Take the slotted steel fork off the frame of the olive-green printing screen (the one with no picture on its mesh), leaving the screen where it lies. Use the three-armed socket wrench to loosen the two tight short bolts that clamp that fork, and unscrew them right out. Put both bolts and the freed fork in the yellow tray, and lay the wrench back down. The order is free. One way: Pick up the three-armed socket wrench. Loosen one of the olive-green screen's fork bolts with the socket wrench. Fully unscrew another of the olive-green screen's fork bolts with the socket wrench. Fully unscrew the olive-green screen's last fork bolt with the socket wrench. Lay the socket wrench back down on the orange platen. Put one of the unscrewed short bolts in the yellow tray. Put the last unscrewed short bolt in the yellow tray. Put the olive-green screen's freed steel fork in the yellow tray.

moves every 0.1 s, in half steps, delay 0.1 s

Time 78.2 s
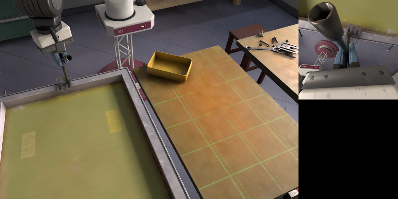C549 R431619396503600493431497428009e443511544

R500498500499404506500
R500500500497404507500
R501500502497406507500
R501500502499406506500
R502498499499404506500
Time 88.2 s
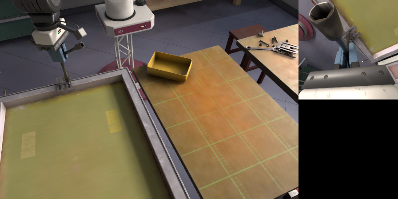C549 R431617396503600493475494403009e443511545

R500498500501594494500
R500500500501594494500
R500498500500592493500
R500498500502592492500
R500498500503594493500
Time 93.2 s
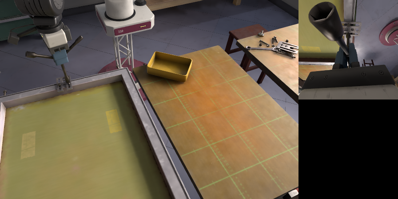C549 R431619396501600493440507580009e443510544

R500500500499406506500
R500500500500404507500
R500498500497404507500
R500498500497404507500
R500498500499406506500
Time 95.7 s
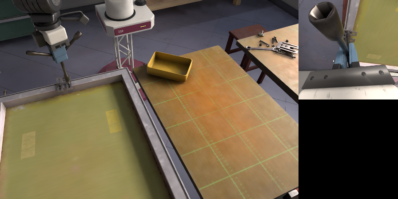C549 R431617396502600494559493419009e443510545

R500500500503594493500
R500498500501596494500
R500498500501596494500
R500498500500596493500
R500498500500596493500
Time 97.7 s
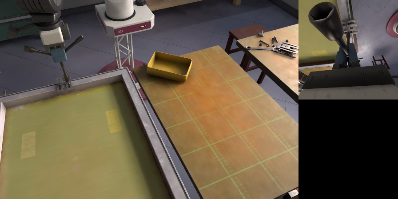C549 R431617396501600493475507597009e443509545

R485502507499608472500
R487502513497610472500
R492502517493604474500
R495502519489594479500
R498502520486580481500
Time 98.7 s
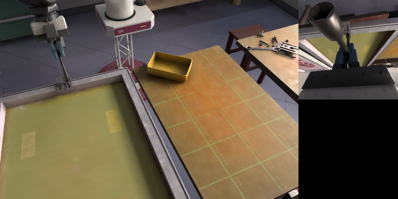C549 R428619402514593466591501541009e440503558

R504498491506500501500
R506498487512500504500
R508498486519500507500
R508498486520500509500
R507496484520500509500
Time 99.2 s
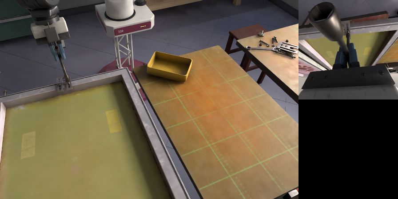C549 R429619400510596476591501541009e441505554

R505500485519500507500
R506500487519500507500
R506502487520500509500
R504500491514500508500
hold
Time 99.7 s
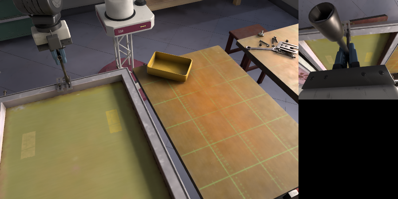C549 R431619396502600493591501541009e443509545

hold
hold
R501500502501478502500
R501500502499454503500
R500500500500434504500
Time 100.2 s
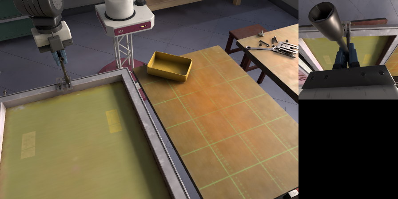C549 R431619396501600494586502551009e443510543

R500500500500420504500
R500500500499410506500
R501498502499406506500
R500498500499406506500
R500498500499406506500
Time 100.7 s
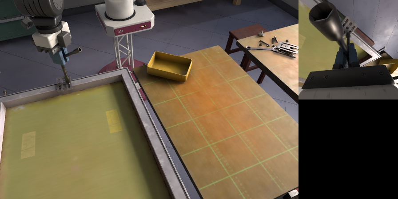C549 R431619396501600494525506597009e443510543

R500498500499406506500
R500498500497404507500
R500498500497404507500
R500500500499404506500
R500500500499406506500
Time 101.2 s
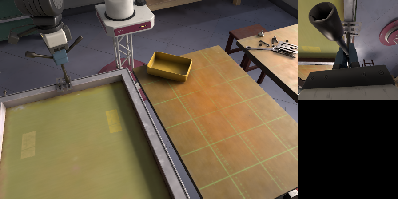C549 R431619396501600493440507580009e443510544

R500500500497406507500
R501498502497404507500
R501498502500404507500
R500498500499404506500
R500500500499404506500
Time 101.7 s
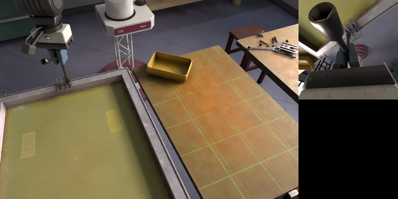C549 R431619396502600493400502503009e443510544

R500500500499406506500
R500500500497406507500
R500500500499404506500
R500498500499404506500
R500498500499404506500
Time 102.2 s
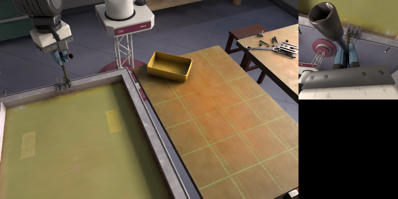C549 R431619396503600493435497424009e443510544

R500498500497404507500
R500500500497406507500
R500500500499406506500e500494496
R500498500499404506500
R500498500499404506500
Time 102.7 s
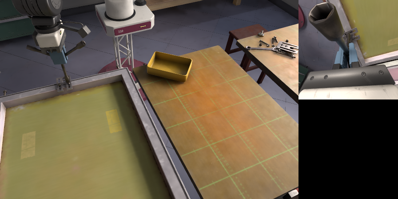C549 R431619396503600494518493402009e443510544

R500498500499406506500
R500500500499416506500
R501498502499428506500
R501492502499458503500
R501486502500492500500
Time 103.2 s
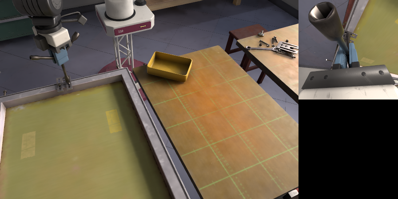C549 R431619396502600494581495442009e443510543

R500484500501518497500
R500490500501536497500
R500496500502556496500
R500500500502576496500
R500500500501588494500
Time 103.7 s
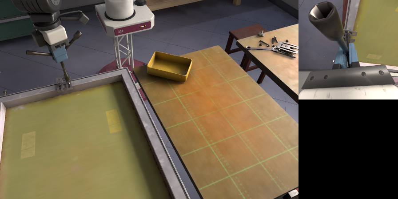C549 R431616396503600494559494419009e443509544

R501498502501594494500
R501498502503596493500
R500498500503596493500
R500500500501596494500
R500500500501596494500
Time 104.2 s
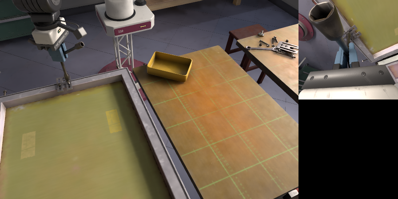C549 R431616396503600494475495403009e443509544

R500498500500594493500
R500498500500592493500
R500498500501592494500
R500500500503594493500
R500500500503594493500
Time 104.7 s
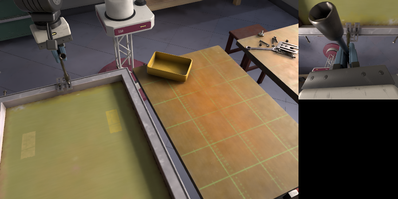C549 R431616396502600492409499458009e443509545

R500500500501592494500
R500500500501592494500
R500498500501594494500
R500500500501594494500
R500500500500592493500
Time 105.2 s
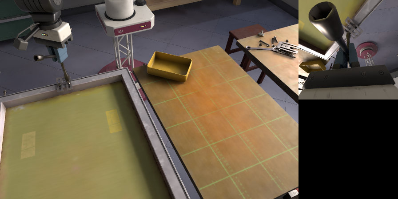C549 R431616396501600493410504543009e443509545

R500500500500592493500
R500498500503592493500
R500498500503594493500
R494500501502598487500
R488500503502604477500
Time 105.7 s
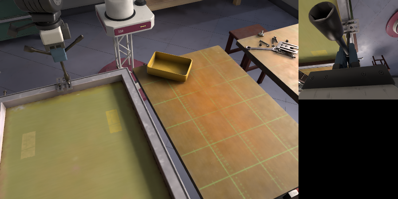C549 R431616396502600493475507597009e443510545

R485502507499610472500
R487502513498610473500
R492502517491604475500
R495502519488594477500
R498502520486578481500
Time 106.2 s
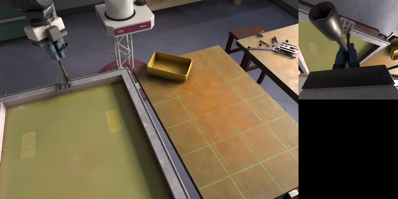C549 R428617399515597481568504573009e440507550

R501504521485562483500
R502506515488540488500
R500506507495516496500
R500506500
R501500494
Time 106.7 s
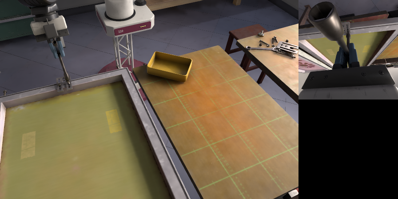C549 R428619403514593466591501541009e440503559

R505498490504500502500
R508498486512500504500
R508498486519500507500
R508498486520500509500
R508496486520500509500
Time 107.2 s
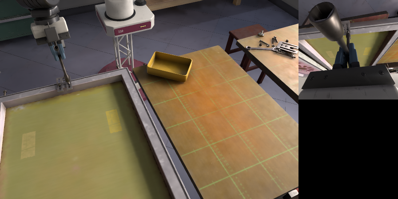C549 R429618400510596476591501540009e441505554

R505500485519500507500
R503500486519500507500
R504502488520500509500
R505500492514500508500
R502502496
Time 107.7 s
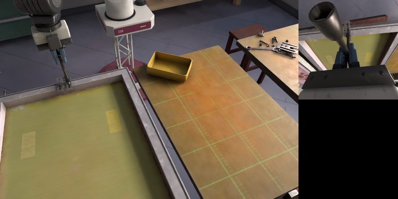C549 R431618396502600493591501541009e443509545

hold
hold
R500500500500478500500
R500498500499454503500
R500498500499434506500
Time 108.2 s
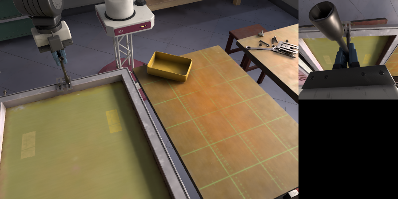C549 R431619396502600494586502550009e443510543

R502498499499420506500
R500500500499410506500
R500500500499406506500
R501498502499406506500
R501498502499406506500
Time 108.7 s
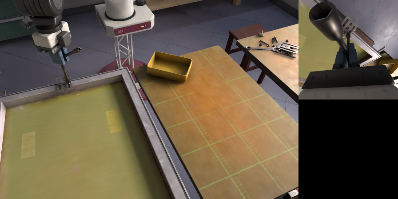C549 R431619396501600494533506594009e443510544

R500498500499404506500
R500500500499404506500
R500500500499406506500
R500498500499406506500e499492498
R500498500499404506500
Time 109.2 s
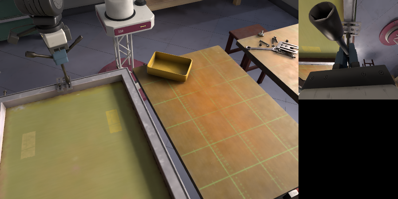C549 R431619396501600493440506580009e443510544

R500500500499404506500
R501500502499404506500
R501498502497404507500
R500498500499406506500
R500498500500406507500
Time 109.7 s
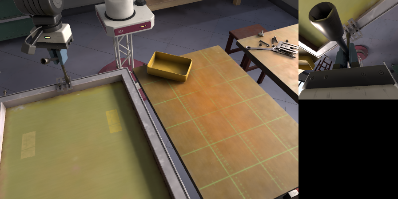C549 R431618396502600492400502503009e443509544

R500500500500404507500
R500500500497404507500
R500500500499404506500
R500498500499404506500
R500500500497406507500
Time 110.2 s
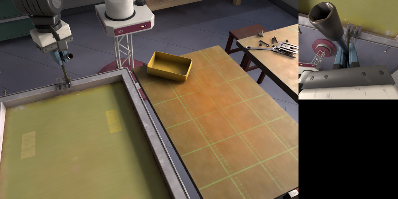C549 R431618396503600493435497424009e443509544

R500500500497406507500
R500498500499404506500
R500498500499404506500
R500498500497404507500
R500498500497404507500
